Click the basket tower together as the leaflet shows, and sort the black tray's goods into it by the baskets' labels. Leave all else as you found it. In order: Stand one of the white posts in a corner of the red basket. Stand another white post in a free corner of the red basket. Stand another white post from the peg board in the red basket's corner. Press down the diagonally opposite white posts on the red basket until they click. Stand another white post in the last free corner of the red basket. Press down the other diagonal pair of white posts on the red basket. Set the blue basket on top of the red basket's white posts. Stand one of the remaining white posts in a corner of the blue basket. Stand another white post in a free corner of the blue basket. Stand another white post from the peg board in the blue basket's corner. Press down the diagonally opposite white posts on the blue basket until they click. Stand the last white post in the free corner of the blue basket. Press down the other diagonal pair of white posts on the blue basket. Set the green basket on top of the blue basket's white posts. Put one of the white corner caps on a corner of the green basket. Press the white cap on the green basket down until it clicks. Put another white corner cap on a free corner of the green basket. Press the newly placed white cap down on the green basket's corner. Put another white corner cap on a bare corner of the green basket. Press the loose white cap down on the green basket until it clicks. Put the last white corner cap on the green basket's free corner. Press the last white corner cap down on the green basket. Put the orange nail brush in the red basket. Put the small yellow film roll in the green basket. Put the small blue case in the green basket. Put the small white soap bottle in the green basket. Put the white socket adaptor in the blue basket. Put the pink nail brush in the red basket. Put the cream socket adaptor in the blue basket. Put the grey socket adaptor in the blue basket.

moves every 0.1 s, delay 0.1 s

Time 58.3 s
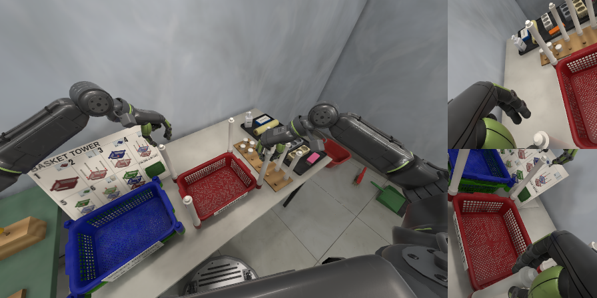C547 R535607340500600500403500526013t515532625i523560625m507559626r490543556l478542551e612577287 L439593351500600500438500421036t515479625i524428626m506428625r490460566l479461560e377564274 E490547

Rt501511497i499495498m500495498 L500503498501500499500
R499499498500500501500t500502500i500499500m500499500 L499507497502500498500
R499500498t500498500i500502500m500502500 L499511497503500498500
R500501498501500501500t500496500i500504500m500504500 L499514497505500497500
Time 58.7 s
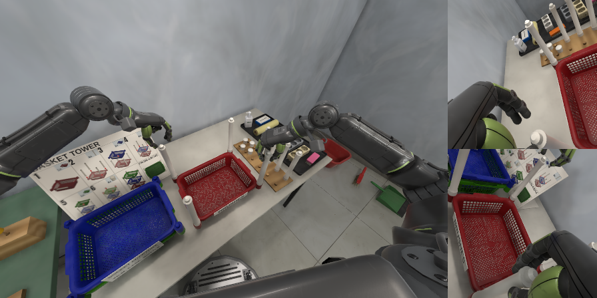C547 R535607340500600500404500526015t515531625i523561626m507560626r490543556l478542551e612577287 L439595350502600502438502421036t515479625i524428626m506428625r490460566l479461560e376565273 E490547

R500502499501500502500t500493499i500508499m500509499r500499501l500499501 L499517497505500496500
R500503499501499503500t500489499i500512500m500513500r500500503 L499518497505500496500
R500506499501499505500t500493499i500508500m500509500r500499504l501498505 L499519497505500496500
R500508498502500507500r500497505l501499503 L499518496506500496500
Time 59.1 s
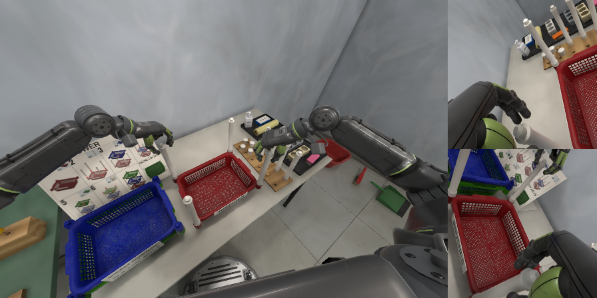C547 R535608340496600501403496525034t515522624i523571625m507571625r490543558l478541552e613577285 L439603350507599509438512422036t515479625i524428626m506428625r490460566l479461560e374570268 E490547

R501510498502500508500r500498506l501499506 L499517496505500496500
R501511498502500509500r500500504 L499516497504500496500
R500510499502500509500r500501503l500499504 L499515497503500497500
R500510499502500507500r500500502l500500502 L499513497502500498500
